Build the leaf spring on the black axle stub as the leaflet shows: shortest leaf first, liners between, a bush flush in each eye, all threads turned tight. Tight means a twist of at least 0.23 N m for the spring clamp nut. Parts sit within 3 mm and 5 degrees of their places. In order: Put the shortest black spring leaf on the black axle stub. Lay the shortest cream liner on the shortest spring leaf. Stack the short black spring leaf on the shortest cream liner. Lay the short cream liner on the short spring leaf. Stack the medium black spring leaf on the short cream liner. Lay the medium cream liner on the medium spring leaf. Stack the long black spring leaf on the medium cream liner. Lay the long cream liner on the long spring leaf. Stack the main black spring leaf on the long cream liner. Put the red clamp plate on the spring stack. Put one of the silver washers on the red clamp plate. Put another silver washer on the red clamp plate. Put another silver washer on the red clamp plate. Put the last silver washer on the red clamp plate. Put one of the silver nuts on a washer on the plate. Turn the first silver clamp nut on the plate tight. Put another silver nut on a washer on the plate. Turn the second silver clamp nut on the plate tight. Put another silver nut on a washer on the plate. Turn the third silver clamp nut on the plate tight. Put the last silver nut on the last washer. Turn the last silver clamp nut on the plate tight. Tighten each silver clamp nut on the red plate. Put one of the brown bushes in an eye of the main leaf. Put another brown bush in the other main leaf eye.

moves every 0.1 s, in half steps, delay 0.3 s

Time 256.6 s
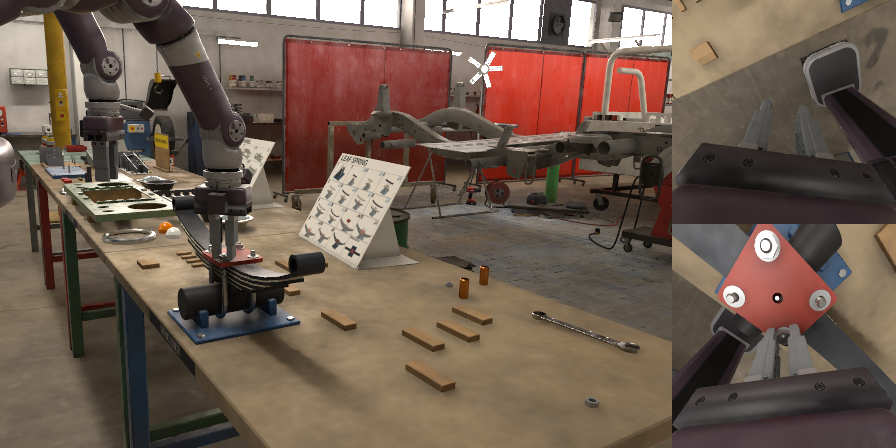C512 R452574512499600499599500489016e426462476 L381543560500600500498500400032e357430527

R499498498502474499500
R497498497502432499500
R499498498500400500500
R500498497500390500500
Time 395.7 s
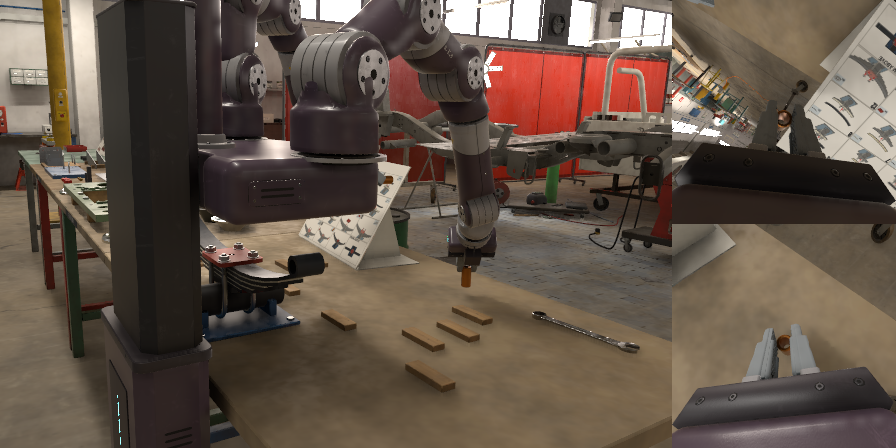C512 R577587561510570570599491495020e550482495 L530549611575565515451539578020e470458565

R544458394488456439500
R544460394485458439500
R543460397485458439500
R543460397482458439500
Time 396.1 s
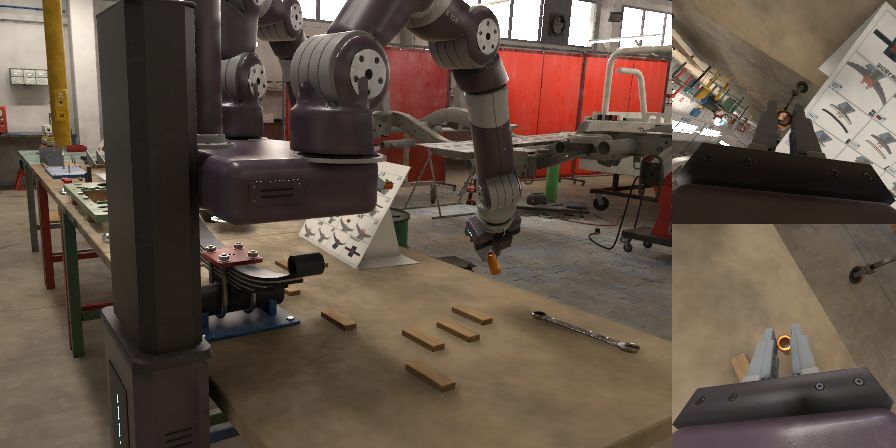C512 R585576541516570570586455525020e551472481 L530552611575565515451539578020e470459566

R545460396478458437500
R545460396476460439500
R544458394475460437500
R544458394472460437500
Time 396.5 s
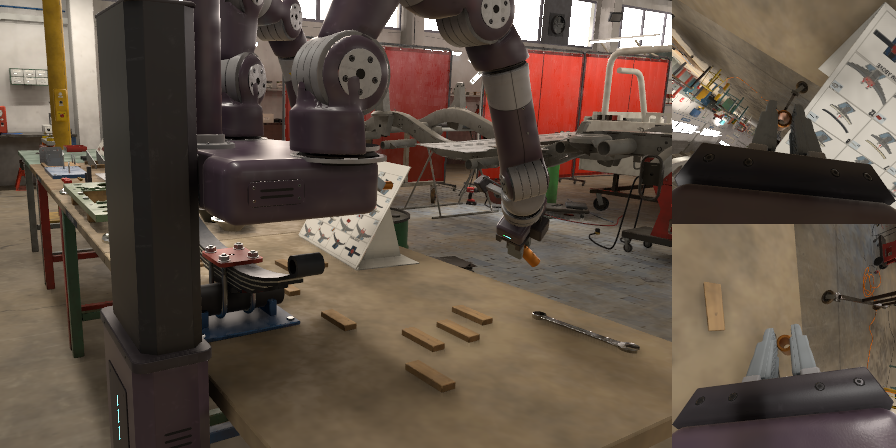C512 R593569523524568569554431549020e551467469 L530552611575565515451539578020e470459566

R542460395469460439500
R545460396466462439500
R545460398466464442500e489480454 Le499500498
R536464413470470449500e496482464
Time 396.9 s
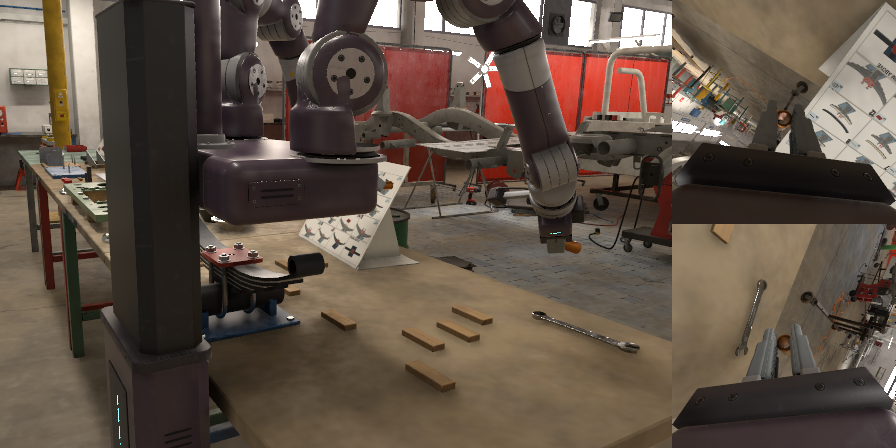C512 R602561502534567566504429570020e547462456 L530552611575565515451539578020e470459566

R526474433476476463500e496488474
R514484461486486478500e495498485
R505492485e497500497
Re498500501
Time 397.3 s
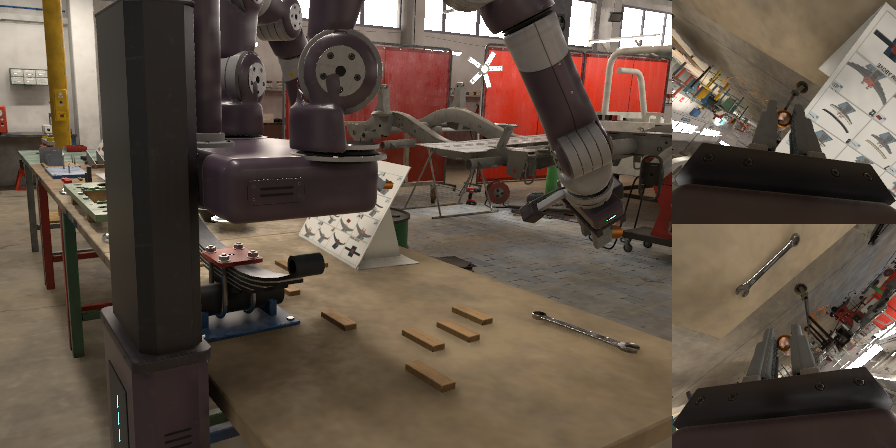C512 R611553481544565561457455579020e545458445 L530552611575565515451539578020e470459566

hold
hold
hold
hold
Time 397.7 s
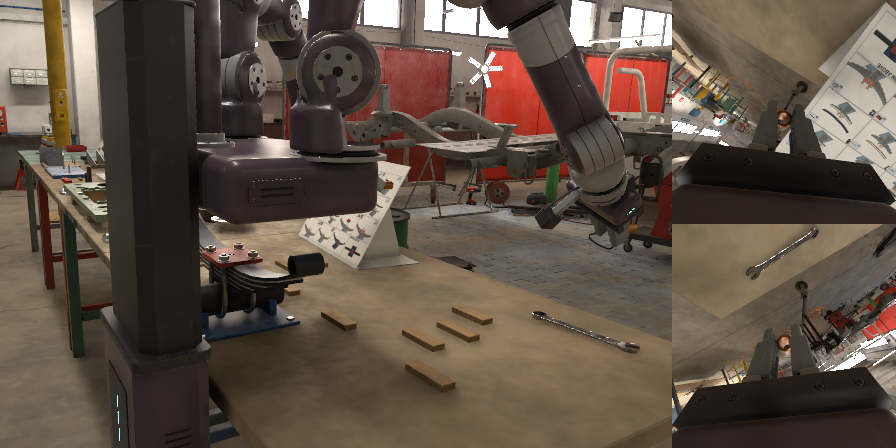C512 R612552477546565560451461578020e544458444 L530552611575565515451539578020e470459565

L497498500
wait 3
B498501500
B490503500
B480507500
B469511500
L487494498500500497500 B459514500
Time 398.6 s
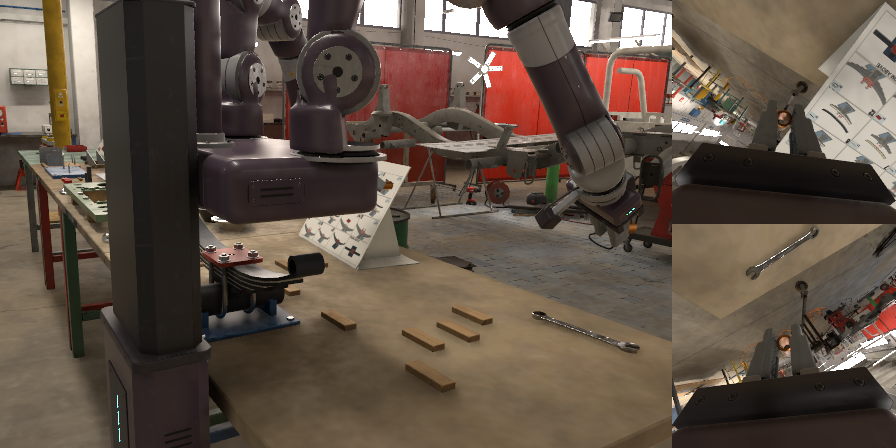C512 R612552477546565561451461578020e544458444 L530552611575565515451539578020e470459565

B450517501
B443519501
B439521500
B435522500
